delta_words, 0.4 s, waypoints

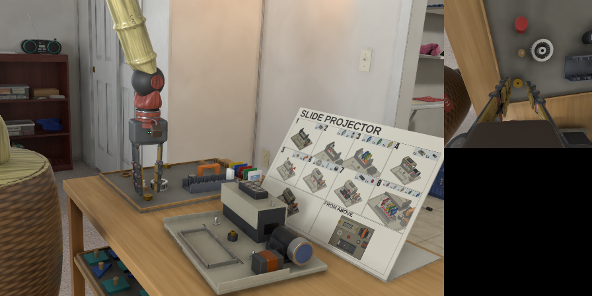R -179 387 1093, 0 100 -1, 90 0 44, 36. Base. Camera 435, 1 24 97, 100 -5 0

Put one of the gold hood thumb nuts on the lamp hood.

R left 1 down 18 tipaway 0 close 36 B500500500
